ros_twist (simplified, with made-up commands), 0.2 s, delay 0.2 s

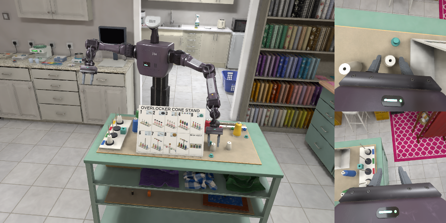R 606 -290 1159, 55 15 -82, 26 -97 0, 46. L 564 645 851, 51 14 -85, 27 -96 0, 51. Base. Camera 1969 773 1808, -84 -28 -46, -33 94 4

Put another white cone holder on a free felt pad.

right_twist: {linear: {x: 0.000, y: 0.000, z: 0.000}, angular: {x: 0.00, y: 0.00, z: 0.00}}
right_gripper: {position: 0.046}
left_twist: {linear: {x: 0.002, y: 0.000, z: 0.001}, angular: {x: -0.01, y: 0.01, z: -0.04}}
left_gripper: {position: 0.026}
cmd_vel: {linear: {x: 0.000, y: 0.000}, angular: {z: 0.00}}
